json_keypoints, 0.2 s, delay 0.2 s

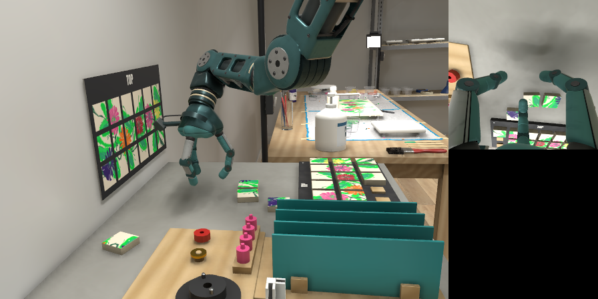R 425 -260 77, -1 0 -100, -37 -93 1, 65, tips 0 -40 152, 36 21 152, -35 20 152. Base. Camera 218 550 366, 18 -94 -27, -98 -18 -5
{"arm": {"points": [426.0, -259.4, 197.0, 441.0, -220.5, 76.7, 409.3, -299.2, 77.2], "thumb": [0.0, -40.4, 152.2], "index": [35.5, 20.5, 152.3], "middle": [-35.1, 20.3, 152.2]}, "base": [0.0, 0.0, 0.000]}

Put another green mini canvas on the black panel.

{"arm": {"points": [424.6, -256.6, 198.4, 439.5, -217.9, 78.2, 408.0, -296.2, 78.7], "thumb": [0.0, -40.1, 152.2], "index": [36.3, 20.7, 152.3], "middle": [-34.7, 20.6, 152.2]}, "base": [2.9, 0.0, -0.020]}
